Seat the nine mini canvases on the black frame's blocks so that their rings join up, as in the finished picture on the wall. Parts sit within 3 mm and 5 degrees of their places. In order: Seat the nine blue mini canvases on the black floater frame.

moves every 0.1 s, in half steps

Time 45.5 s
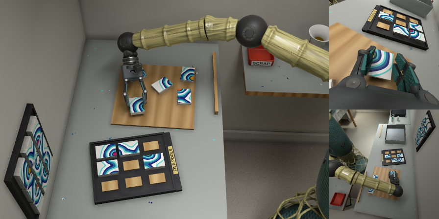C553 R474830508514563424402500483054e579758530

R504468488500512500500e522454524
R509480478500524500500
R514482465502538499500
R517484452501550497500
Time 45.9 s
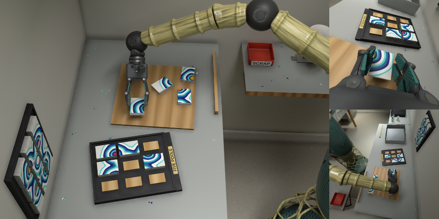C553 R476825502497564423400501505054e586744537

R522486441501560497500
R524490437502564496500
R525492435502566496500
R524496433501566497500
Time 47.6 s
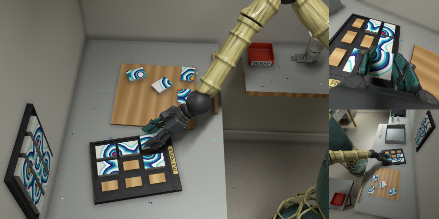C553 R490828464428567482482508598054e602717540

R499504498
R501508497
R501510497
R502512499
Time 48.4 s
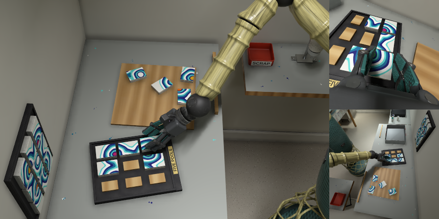C553 R491832463428567482482508598054e600721541

R501504497
R502504499501500502500
R503506498507500507500
R504508495512500511500
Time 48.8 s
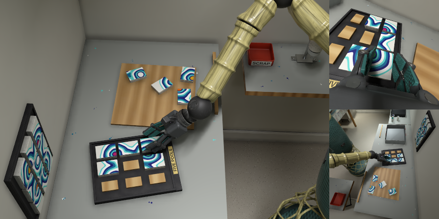C553 R491833463426565484482504598054e600723542

R502510496511500510500
R501508497
R502506499
hold
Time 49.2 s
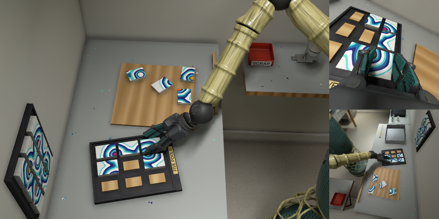C553 R491834462424563486482500598054e598726543

hold
R500500500500500500510
R498498501500500500504
R498488501
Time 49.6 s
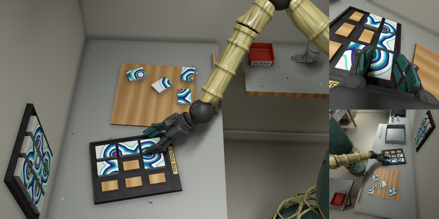C553 R491834463424563486482500598060e599726543

R500476500
R502466499
R502462503500502500506
R508468521500512500500
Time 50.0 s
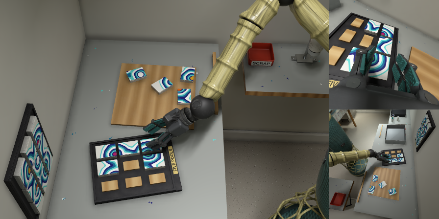C553 R491828463423563486483500598060e601721542

R517480542501526502500
R528484567499542503500e519486512
R536488588499554503500e519484512
R542490601502562503500e516484507
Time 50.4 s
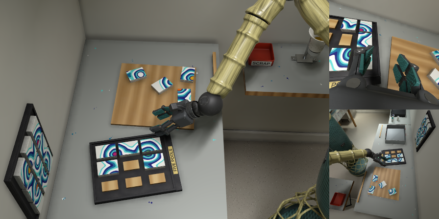C553 R498824480422562513517500599065e606717545

R546492611502570503500e510488501
R545494613502572503500e505490497
R546498615504572502500e500494496
R546500615504572502500e495502496
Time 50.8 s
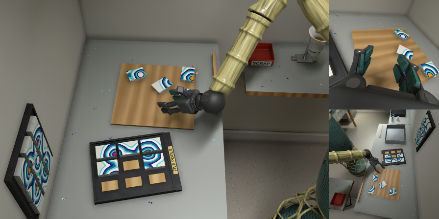C553 R508823505438559551564501577064e608715545

R545500613504572502500e493504497
R545502613506572501500
R545504613506570501500
R544508612504570500500
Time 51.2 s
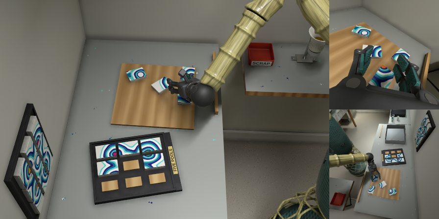C553 R518823529472557577594501534064e607717547

R543510610504570500500
R537512597504562500500
R530514578504550500500
R522512554504536500500
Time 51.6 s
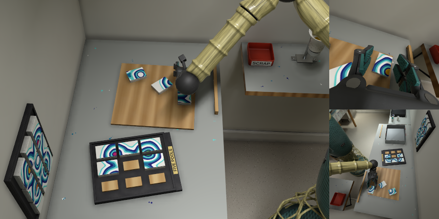C553 R526826549506556583600500493065e606723550

R514512534503524501500
R506506517
hold
hold
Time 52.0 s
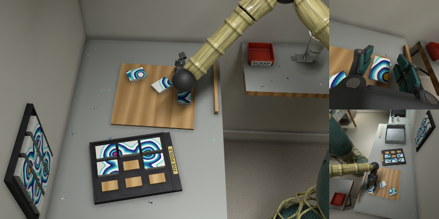C553 R527827552512555583599500485065e606726551

hold
hold
hold
R501514497
R502528496
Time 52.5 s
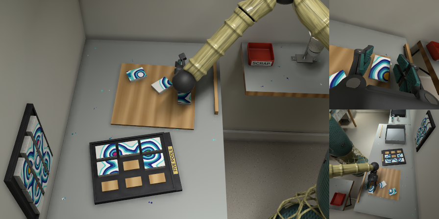C553 R527829552512555583599500485064e605726551

R501534497
R500530500
R500520500
R500512500
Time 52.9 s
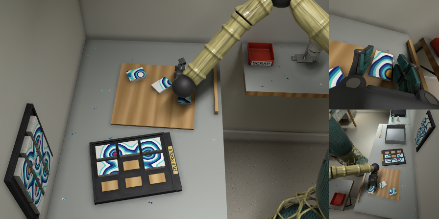C553 R527835552512555583599500485065e603730551

hold
hold
R501500497500500500482
hold
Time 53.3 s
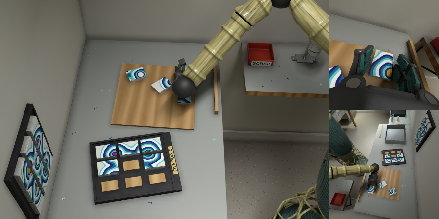C553 R527836552512555583599500485058e603730551

R500500500
hold
hold
hold
R500488500
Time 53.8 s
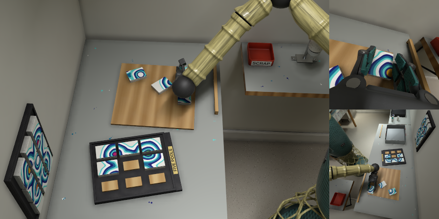C553 R527836552512555583599500485054e603730551

R500474500
R501464497
R499460494
R490470480499492498500
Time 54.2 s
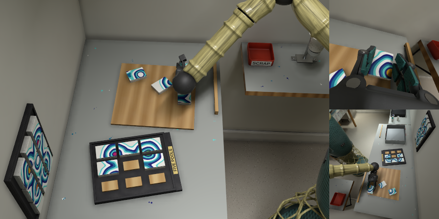C553 R527829551512555583599501486054e605726551

R479482459499484498500
R468488435502474499500
R458490415502466499500
R451490403499460498500
